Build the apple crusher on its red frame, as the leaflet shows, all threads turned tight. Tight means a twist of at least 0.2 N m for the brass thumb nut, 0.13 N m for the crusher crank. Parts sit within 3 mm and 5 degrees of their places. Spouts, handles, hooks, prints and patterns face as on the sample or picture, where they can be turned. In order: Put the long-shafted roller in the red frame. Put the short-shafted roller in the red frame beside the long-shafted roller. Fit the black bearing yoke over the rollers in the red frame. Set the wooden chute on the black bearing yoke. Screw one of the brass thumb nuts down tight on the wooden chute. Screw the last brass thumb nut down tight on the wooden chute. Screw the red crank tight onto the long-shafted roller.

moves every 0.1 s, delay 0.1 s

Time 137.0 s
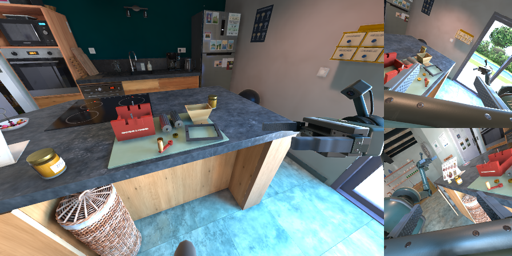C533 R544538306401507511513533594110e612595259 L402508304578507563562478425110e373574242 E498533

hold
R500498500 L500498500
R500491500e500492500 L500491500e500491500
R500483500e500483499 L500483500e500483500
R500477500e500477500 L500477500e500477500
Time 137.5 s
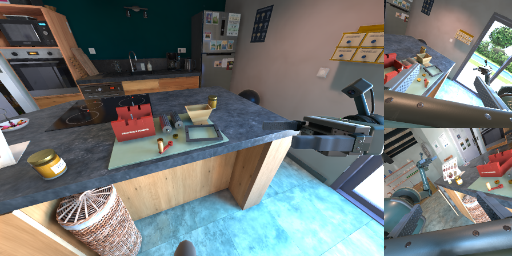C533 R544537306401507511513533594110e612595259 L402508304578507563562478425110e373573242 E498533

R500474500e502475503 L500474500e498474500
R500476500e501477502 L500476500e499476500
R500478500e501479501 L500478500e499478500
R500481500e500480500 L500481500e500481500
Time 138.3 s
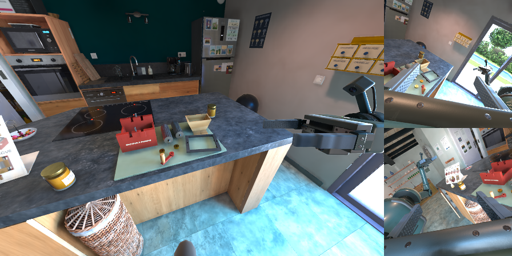C533 R544537306401508511513533594110e612594259 L402508304578507563562478425110e373573242 E498533

L500498500
hold
hold
hold
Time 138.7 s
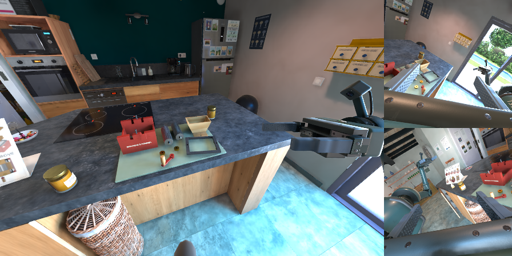C533 R544538306401507511513533594110e611595259 L402509304578507563562478425110e373574242 E498533

hold
B502500505
B507500514
B514501526
B520502537
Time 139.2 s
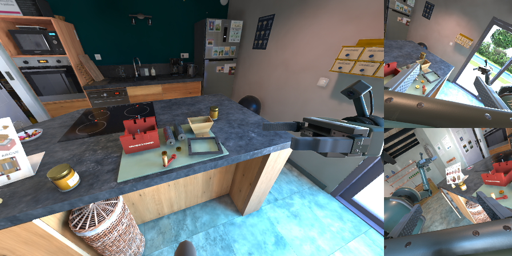C532 R544538306401507511513533594110e611595259 L402508304578507563563478425110e373574243 E498533

B526502549
B530502557
B534503564
B538504571
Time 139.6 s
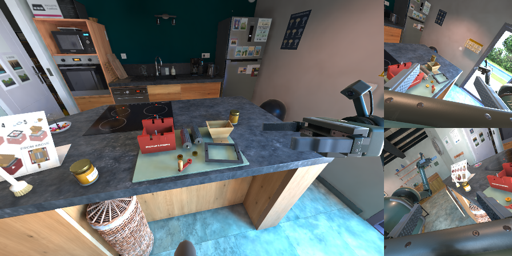C533 R544538306401507511513533594110e611595259 L402508304578507563563478425110e373574242 E498533

B540504576
B541504579
B541504578
B541505579
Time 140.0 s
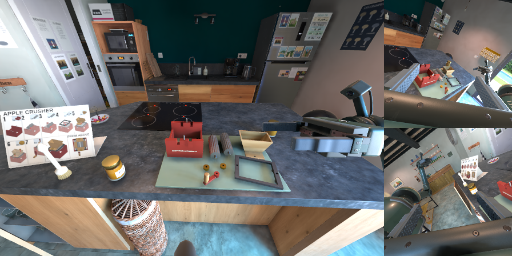C533 R544538306401507511513533594110e611595259 L402508304578507563563478425110e373574242 E498533

B539504574
B536504569
B533503563
B528503554
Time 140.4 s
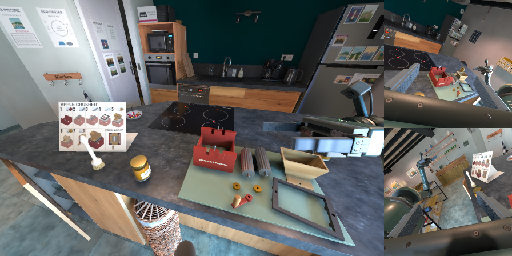C533 R544538306401507511513533594110e611595259 L402508304578507563562478425110e373574242 E498533

B523502546
B518501534
B512500523
B506500511
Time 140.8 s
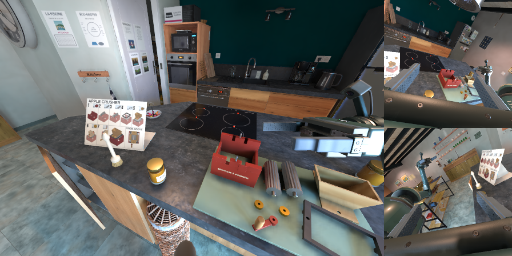C533 R544538306401508511513533594110e612595258 L402509304578507563562478425110e373574242 E498533

hold
hold
hold
hold
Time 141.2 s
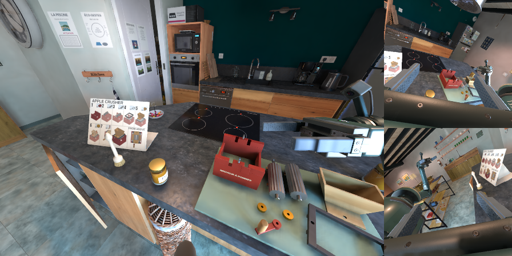C533 R544538306401507511513533594110e611595259 L402508304578507563562478425110e373574242 E498533

hold
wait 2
E488505
E462517
E431530
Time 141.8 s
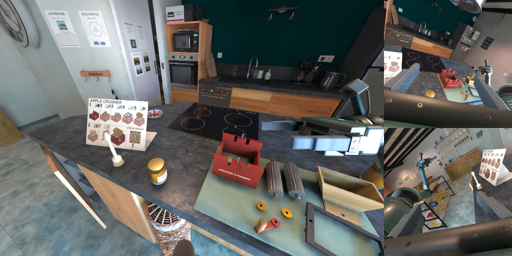C534 R540538308400507506509533594110e610595264 L399508299574507566566478428110e373573236 E495534

E412539
E414538
E437528
hold
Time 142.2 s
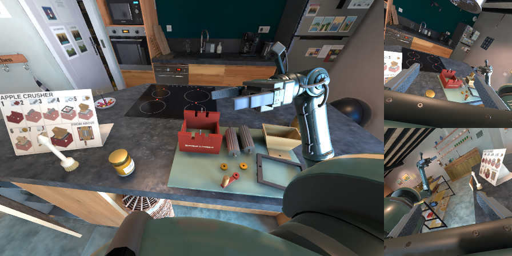C543 R511534318404507472476533591110e591591300 L381505261547507588587478455110e378570193 E475543

hold
hold
hold
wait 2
R503509506497501494460
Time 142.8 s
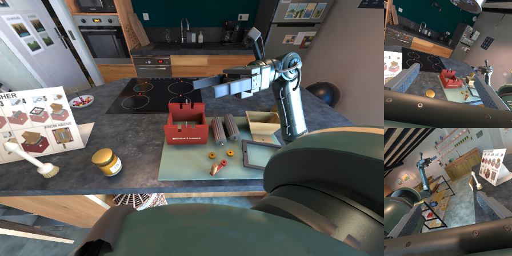C544 R506534318406507467471533590110e588591305 L379504255543507590589478459110e380570187 E472544

R507519514493502486460
R511528521489503479460
R513533526487505475465
R515537528487507472500
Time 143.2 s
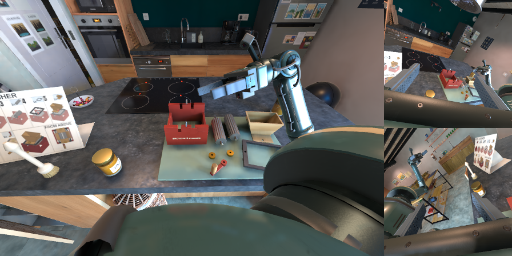C544 R509543325408525468484549586084e596583306 L379504255543507590589478459110e380570187 E472544

R515537528488509472500
R516537529488511472500
R516536529489512473500
R517536529490514473500
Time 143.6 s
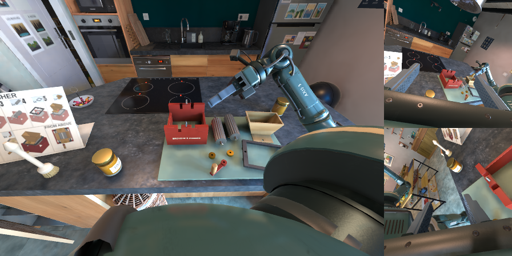C544 R516559337421555472518564575063e604568309 L379504255543507590589478459110e380570187 E472544

R517536529492515474500
R517535528493516475500
R517535529494518474500
R518535529495519474500
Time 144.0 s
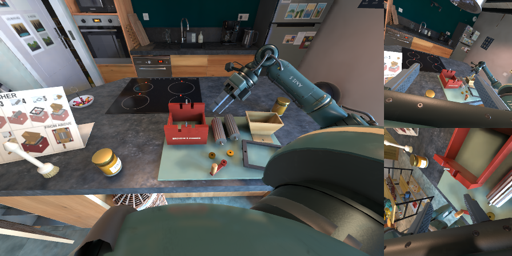C544 R523574349442579479557558558063e603561313 L379504255543507590589478459110e380570187 E472544

R517534528497519475500
R515534524499520476500
R513533520500521477500
R511533515502522477500
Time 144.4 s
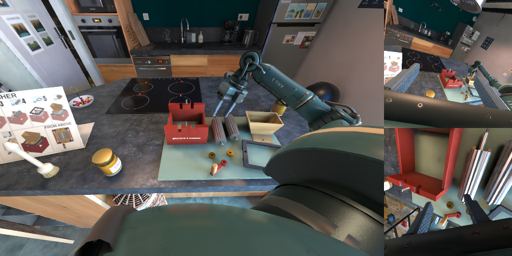C544 R530589360469595489588533535063e597562318 L379504255543507590589478459110e380570187 E472544

R509531511503522478500
R507526506504518482500e492501506
R505519503504514487500
R503510501503508493500
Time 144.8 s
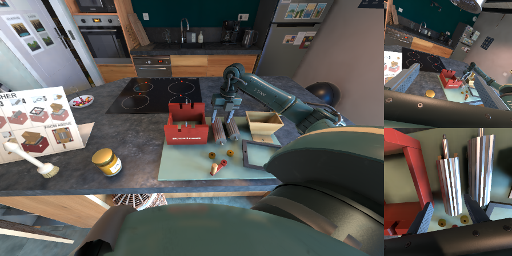C544 R533601364496600498600504508063e593564321 L379504255543507590589478459110e380570187 E472544

hold
hold
hold
R499510501
